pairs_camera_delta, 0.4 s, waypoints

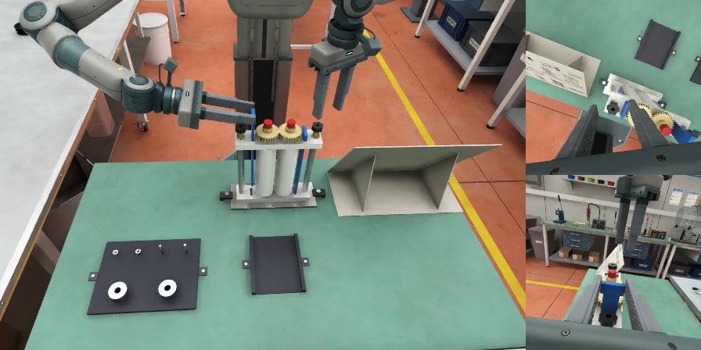R -33 -153 822, 97 12 23, 7 74 -67, 41. L 155 -159 798, -4 67 74, -83 39 -39, 54. Base. Camera 1602, 4 -67 -74

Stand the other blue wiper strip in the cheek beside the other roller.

R: position x=-1 y=+26 z=+30 rotation rx=+0.0 ry=-0.1 rz=+0.2 grip=-10 | L: position x=+0 y=+0 z=+0 rotation rx=+0.1 ry=+0.0 rz=+0.0
